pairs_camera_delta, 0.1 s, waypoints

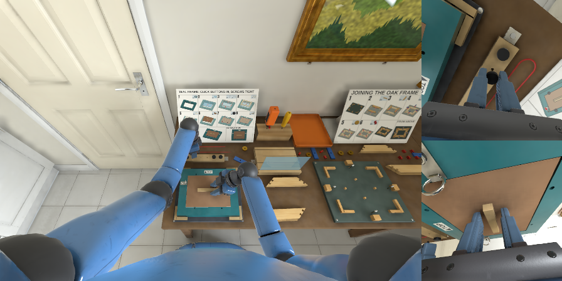R 15 224 838, -55 48 68, 0 82 -57, 31. L -91 69 945, 0 57 82, -34 -77 54, 19. Base. Head 0 55. Camera 858, 0 -58 -82

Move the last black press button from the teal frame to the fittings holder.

R: position x=+0 y=+5 z=+7 rotation rx=-0.2 ry=+0.5 rz=-0.2 | L: position x=+0 y=+0 z=+2 rotation rx=+0.2 ry=+0.4 rz=-0.1 grip=-19 | base forward=+0 left=+0 turn_left=+0.0 | head pan=-0.1 tilt=+0.0
